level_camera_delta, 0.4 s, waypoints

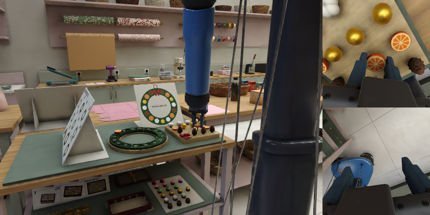R 710 255 1303, 0 100 0, 100 0 9, 94. L 199 393 1187, 0 100 1, 90 1 -43, 35. Base. Camera 466, 0 24 97, 100 1 0

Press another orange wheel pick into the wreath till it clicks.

R500500500 L462458474500500499465 B500500500
